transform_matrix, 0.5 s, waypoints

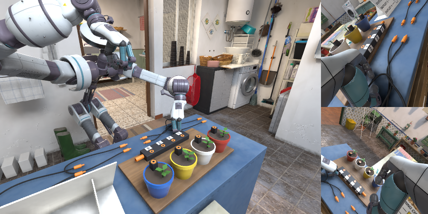R 700 -327 349, 1 0 -100, 100 0 1, 16, tips 25 32 134, 26 84 135, 8 54 93. L 825 -91 0, 0 0 -100, -51 86 0, 9, tips 24 -37 133, 26 -79 136, 8 -55 93. Base. Camera 1166 -744 455, -51 76 -39, 83 56 0
right matrix: -0.001 1.000 0.006 0.700 1.000 0.001 -0.005 -0.327 -0.005 0.006 -1.000 0.349; gripper: 0.016; thumb: 0.025 0.032 0.134; index: 0.026 0.084 0.135; middle: 0.008 0.054 0.093
left matrix: -0.861 -0.508 0.003 0.825 -0.508 0.861 -0.002 -0.091 -0.002 -0.003 -1.000 0.000; gripper: 0.009; thumb: 0.024 -0.037 0.133; index: 0.026 -0.079 0.136; middle: 0.008 -0.055 0.093
base: 0.000 0.000 0.000

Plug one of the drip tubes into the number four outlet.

right matrix: -0.001 1.000 0.006 0.701 1.000 0.001 -0.005 -0.327 -0.005 0.006 -1.000 0.349; gripper: 0.017
left matrix: -0.861 -0.508 0.003 0.825 -0.508 0.861 -0.001 -0.091 -0.002 -0.003 -1.000 -0.001; gripper: 0.000; thumb: 0.024 -0.044 0.133; index: 0.027 -0.069 0.135
